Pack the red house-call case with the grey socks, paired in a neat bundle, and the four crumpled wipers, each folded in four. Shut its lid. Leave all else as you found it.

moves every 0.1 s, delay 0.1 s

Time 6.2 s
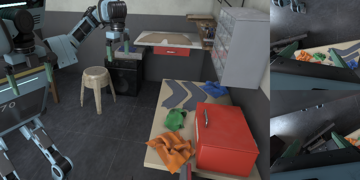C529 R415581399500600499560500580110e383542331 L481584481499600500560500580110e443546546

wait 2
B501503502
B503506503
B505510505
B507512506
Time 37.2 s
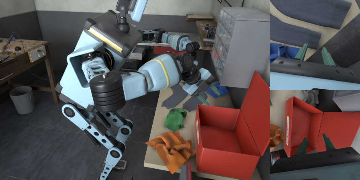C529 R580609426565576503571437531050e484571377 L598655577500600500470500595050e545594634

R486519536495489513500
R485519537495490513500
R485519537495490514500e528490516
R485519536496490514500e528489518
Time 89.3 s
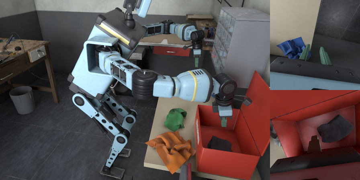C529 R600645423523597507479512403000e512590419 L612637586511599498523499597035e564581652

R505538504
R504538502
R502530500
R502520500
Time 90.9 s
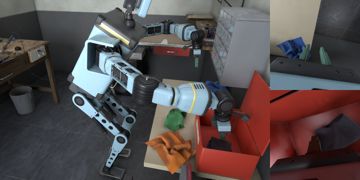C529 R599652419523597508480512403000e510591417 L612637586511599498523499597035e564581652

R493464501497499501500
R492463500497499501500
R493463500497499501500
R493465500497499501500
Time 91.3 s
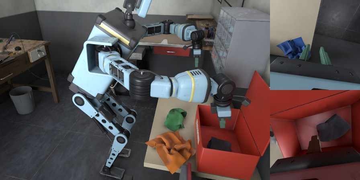C529 R596636419522597503481508402000e507584415 L612637586511599498523499597035e564581652

R494471500
R496481501499500500500
R499491501499500500500
hold
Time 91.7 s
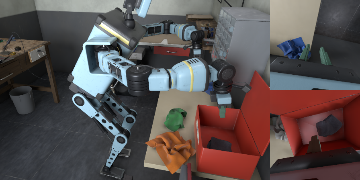C529 R593625419522598501482505402000e505581414 L612637586511599498523499597035e564581652

R501500499
hold
hold
hold
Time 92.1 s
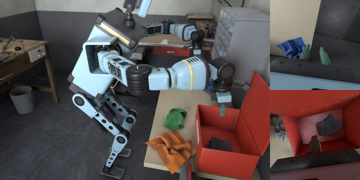C529 R593625419522598501482505402000e505580415 L612637586511599498523499597035e564581652

R492500505499496501534
R483499510498492502500e487495493
R474498515497488503500
R467497519497484504500
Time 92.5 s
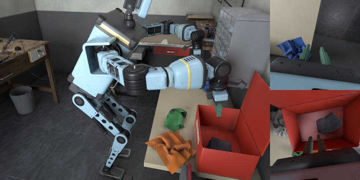C529 R586625423519598500492502400031e500579412 L612637586511599498523500597035e564582652

R465497520497483505500
R464497520496483505500
R465497521496483504500
R466498521497483504500
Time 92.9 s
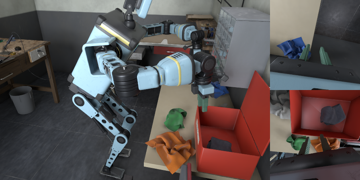C529 R571623432514599498518496402034e492579408 L612637586511599498523500597035e564582652

R474500524498483504500
R484501527499483504500
R492503530499482504500
R495504532499482503500e512495504
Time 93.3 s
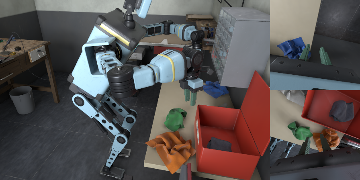C529 R563623443509600499543495410034e491579408 L612637586510599498523500597035e564582652

R496504532500483502500 L502503497500503503500
R497504532500483502500 L503506494500508503500
R497505531500482503500 L503510489500512503500
R498504530500482503500 L504512487501515504500
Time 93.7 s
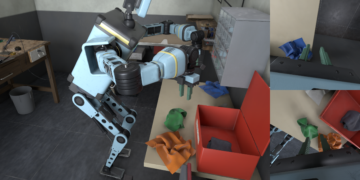C529 R561625457506600500565496424034e498578411 L612639585512599495532501595035e564583652

R498504530500483502500 L505514486503517505500
R498505531500483502500 L506515484504518505500
R498506530500482502500 L506517483505518507500
R499506529500483503500 L507517483505518508500
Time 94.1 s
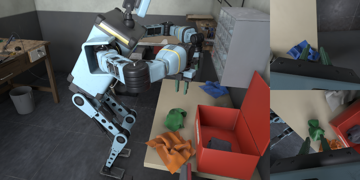C529 R559626471503600500583497444034e506578415 L613642580514599491553501585035e565585650

R504502495500502500500 L502502499501500501500 B500500500
R504499483
hold
hold
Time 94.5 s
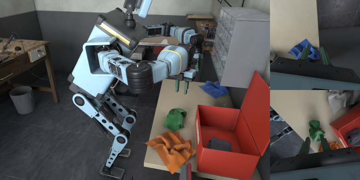C529 R560626470503600500582497442034e505579415 L614643579515598490553501585035e565586651

hold
L500500500501500503465
hold
hold
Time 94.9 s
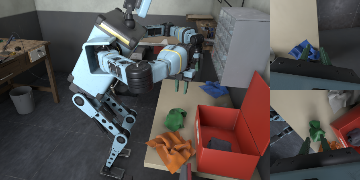C529 R560626470503600500582497442034e505579415 L613643580514599491553500585019e565585650

L501500501501500502500
hold
hold
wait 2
R501501503500496501500 L497502500499500500536
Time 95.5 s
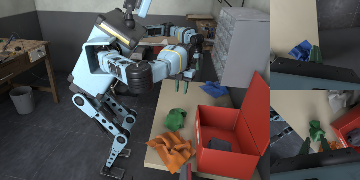C529 R560626470503600500582497442034e505579415 L613643580514599491553500585000e565585650

R500502507500491501500 L493504499498500498500
R500503511500487500500 L488506499497500495500
R499503512500484500500 L486506499496500492500
R499503513500483500500 L488508497495500491500
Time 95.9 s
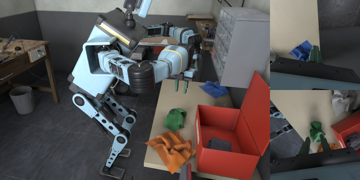C529 R560627473503600500589498455034e508579416 L610645579520597488553500585009e562587655

R500503514500482500500 L492510494495499491500
R500503514500482500500e509499506 L498513490495499491500
R500503513500483501500e509497506 L504515487494499491500e499509500
R499503513500483501500 L506517487494499491500
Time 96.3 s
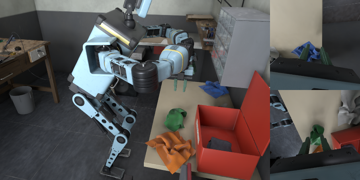C529 R560629479502600501598498480034e512579419 L608650576534592481551499586036e560591658

R500503513500483500500 L507515486494499491500
R499504514500483500500 L508517486495499494500
R500503514500483500500 L512515485497499496500
R500503513500483500500 L516514485499499497500
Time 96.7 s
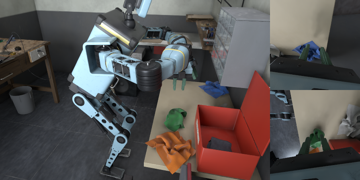C529 R560630485501600501600499506034e516580422 L611656570544586475550500587036e561596655

R500503513500483500500 L518514485
R500503513500482500500 L518515486
R500503513499483500500 L516516488
R499503514499483501500 L512514492
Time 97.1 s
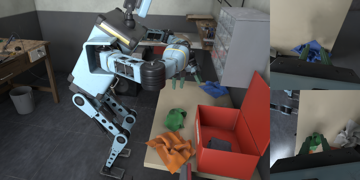C529 R560631490501600501595499532034e520581425 L619663564545585475549500587036e565600647

R499503514500483501500 L507512496
R500503513500483500500e508499508 L503507499e501500498
R500503512500483500500e508500508
R500504512500483500500e507500507
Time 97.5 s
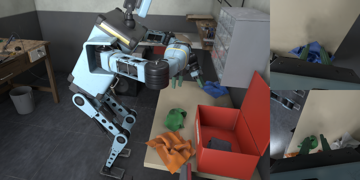C529 R559632496500600500584500555034e524581429 L621666562546585474549500587036e566601645

R501504512500483500500
R501504512500482500500
R500504511500483500500
R501504511501483500500
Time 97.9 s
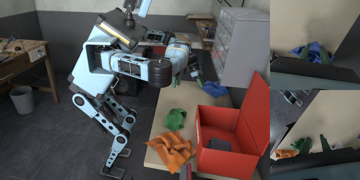C529 R560634502499600500566500575034e527582433 L621667562546585474549500587036e566601645

R501504512501483500500
R501504512500483500500
R501504512500483499500
R501504512500482500500
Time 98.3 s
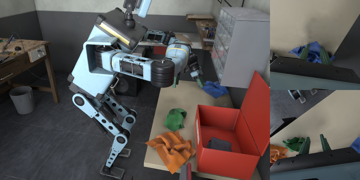C529 R560636506499600500545500589034e530583436 L621666562546585474549500587036e566601645

R500504511500483500500
R500503509500487500500
R500502506500491500500
hold
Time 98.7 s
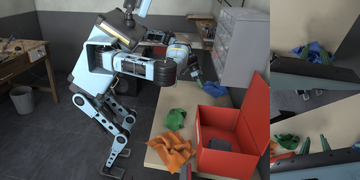C529 R560637511499600500524500597034e533584440 L621666562546585474549500587036e566601645

hold
R501500500
hold
L500502500500500501490
L501503500500500501490
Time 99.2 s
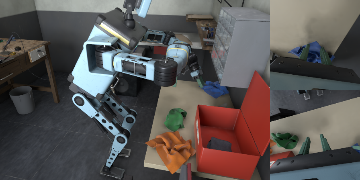C529 R560637511499600500522500598034e533584440 L621667562545585474549500587035e566601645

L502504500500500500490
L501504500500500500490
L501504500500500501490
L500504500500500501492
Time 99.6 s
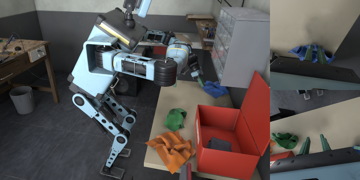C529 R560637511499600500522500598034e533584440 L622667562546585474550500587016e566601644

L500504501500500500492
hold
L499504500501500501495
hold
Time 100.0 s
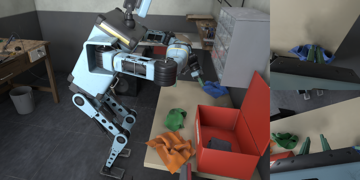C529 R560637511499600500522500597034e533584440 L622667562546585474550500587002e566601644

L499504500500500501500
hold
hold
L495501501
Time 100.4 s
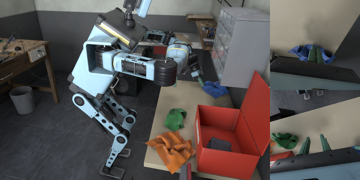C529 R560637511499600500522500597034e533584440 L622667562546585474550500587002e566601644

L491498502
L487494503
L485490504
L487490503
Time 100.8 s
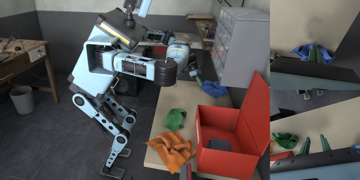C529 R560637511499600500522500597034e533584440 L617664563545585474550500587002e565600647

L491493502
L495497501
hold
L500500500
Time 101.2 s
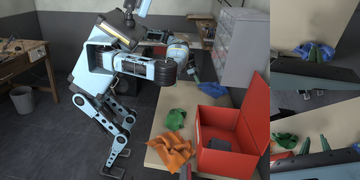C529 R560637511499600500522500597034e533584440 L615662564545585474550500587002e564600649

hold
hold
hold
hold
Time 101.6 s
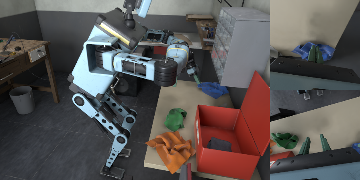C529 R560637511499600500522500597034e533584440 L615662564545585474550500587002e564600649

hold
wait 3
L491500503501501501500
L481500507501501502500
L472501512502502503500e493495514
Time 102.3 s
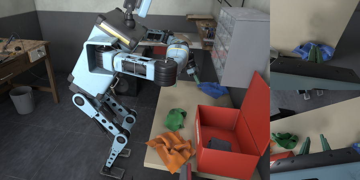C529 R560637511499600500522500597034e533584440 L612662564544586474550500586002e563599651

L465501515503502505500e491494517
L463500516503502505500e489496518
L461501516503503505500e488496518
L461502516503504505500e488497516
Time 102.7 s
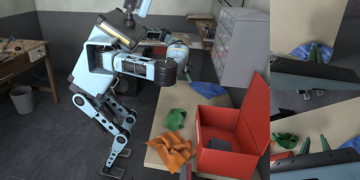C529 R560637511499600500522500597034e533584440 L597662571538589476553500585002e558597659

L463501516504505506500e489496515
L462501517504505507500e488496515
L462500517505505506500e488496516
L461501518505506506500e488496513
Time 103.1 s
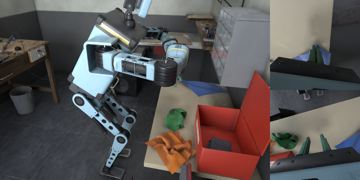C529 R560637511499600500522500597034e533584440 L581662578530593479559500581002e553596665

L462501518505506507500e488496513
L469500514504505506500e490498511
L480500509502503503500e493498507
L490501504501502502500
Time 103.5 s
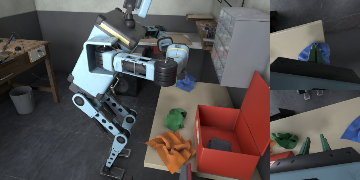C529 R560637511499600500522500597034e533585440 L567663585521596483565500576002e549595670

hold
hold
hold
hold
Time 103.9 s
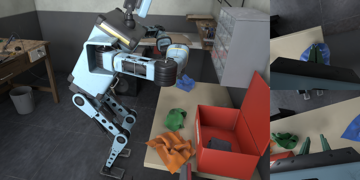C529 R560637511499600500522500597034e533585440 L566663585519597483566500575002e548594670

hold
hold
hold
hold
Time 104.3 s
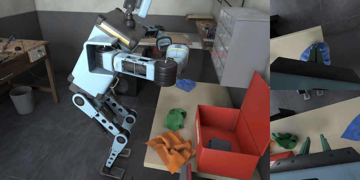C529 R560637511499600500522500597034e533585440 L566663585519597483566500575002e548594670

hold
hold
hold
hold
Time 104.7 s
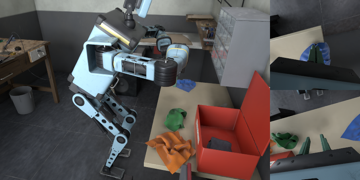C529 R560637511499600500522500597034e533585440 L566663585519597483566500575002e548594670

hold
hold
hold
hold
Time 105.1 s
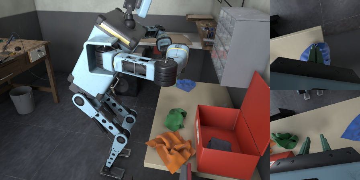C529 R560637511499600500522500597034e533585440 L566663585519597483566500575002e548594670

hold
hold
R503502504501503500500
R506504508501508501500
